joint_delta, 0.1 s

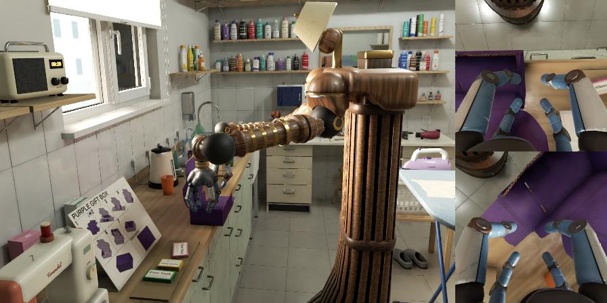R joints 64 67 -93 117 71 -79 47, 630 -208 980, 15 29 -95, 98 7 18, 86, tips 0 -54 179, 51 0 178, 0 51 178, -51 0 178. L joints 43 85 -102 115 80 -81 27, 596 137 982, 0 0 -100, -69 72 0, 64, tips 0 42 179, 42 0 178, 0 -42 179, -43 0 179. Torso joints 404. Base. Camera 176 1763 1631, 18 -96 -23, -98 -18 -3

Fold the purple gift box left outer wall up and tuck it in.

R494502500499488500509493t500504499i494500499m500494499r505500499 L504502493497500507494499t500500501i500500500m500499500r500500500
